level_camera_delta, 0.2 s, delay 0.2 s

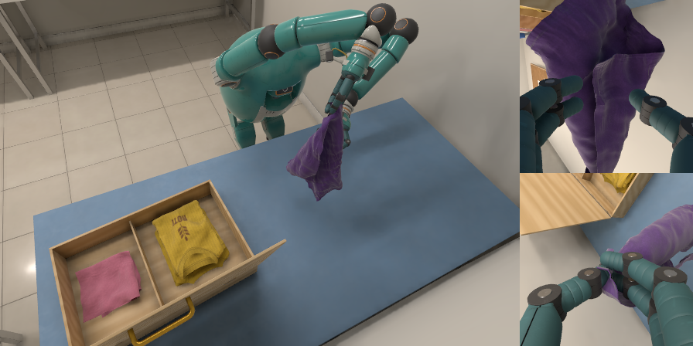R 219 534 581, -38 75 -55, 21 64 74, 0, tips 0 0 141, 12 3 143, -12 5 146. L 282 784 667, -40 16 -90, 91 -1 -41, 43, tips 0 30 146, 12 -30 146, -12 -30 146. Base. Camera 1030, 4 82 57, 100 -5 0

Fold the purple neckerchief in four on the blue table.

R500500500500500500500t500520486i500483491m500481488 L490502480500500500493t500497501i500504500m500504500
